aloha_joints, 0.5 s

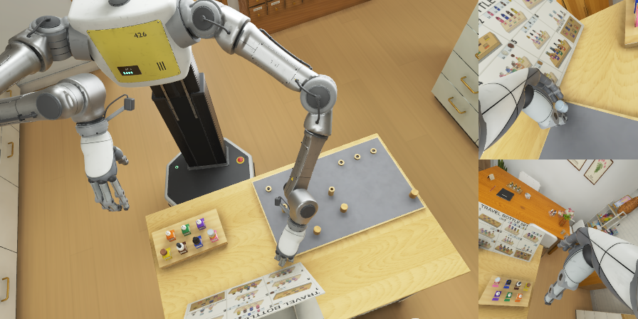R joints 99 42 -65 104 -109 94 -98, 562 11 548, 0 0 -100, 100 0 0, 104, tips 9 -10 133, 25 112 135, 7 113 135, -11 113 131. L joints 43 59 -92 78 32 -4 48, 625 385 33, 0 -1 -100, -87 50 0, 33, tips 14 -26 134, 25 -75 136, 7 -76 135, -11 -43 71. Torso joints 878. Base. Camera 951 365 1253, -51 -9 -86, 5 99 -13
[0.755, 1.038, -1.612, 1.353, 0.553, -0.074, 0.846, 0.32, 0.014, -0.026, 0.134, 0.025, -0.075, 0.136, 0.007, -0.076, 0.135, -0.011, -0.043, 0.071, 1.732, 0.730, -1.138, 1.820, -1.903, 1.636, -1.716, 1.00, 0.009, -0.010, 0.133, 0.025, 0.112, 0.135, 0.007, 0.113, 0.135, -0.011, 0.113, 0.131, 0.878, 0.000, 0.000, 0.000]

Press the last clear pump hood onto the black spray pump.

[0.755, 1.033, -1.614, 1.345, 0.554, -0.070, 0.844, 0.21, 0.015, -0.031, 0.134, 0.025, -0.067, 0.135, 0.007, -0.070, 0.135, -0.011, -0.043, 0.071, 1.732, 0.730, -1.138, 1.820, -1.903, 1.636, -1.717, 1.00, 0.009, -0.010, 0.133, 0.025, 0.112, 0.135, 0.007, 0.113, 0.135, -0.011, 0.113, 0.131, 0.878, 0.000, 0.000, 0.000]
